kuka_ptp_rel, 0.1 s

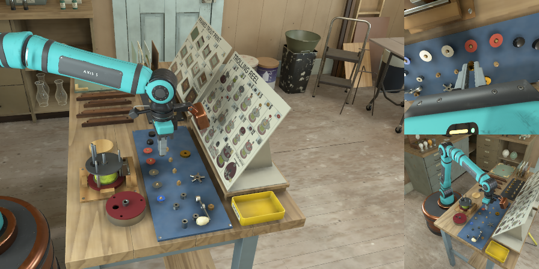R joints 38 11 92 0 77 -18, 615 -431 56, 0 0 -100, 34 94 0, 13. Camera 113 -1252 742, 53 65 -54, 80 -60 6

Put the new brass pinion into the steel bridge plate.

PTP_REL {A1 1.00, A2 -1.58, A3 0.34, A4 0.03, A5 1.23, A6 -1.70}
GRIP(0.1)
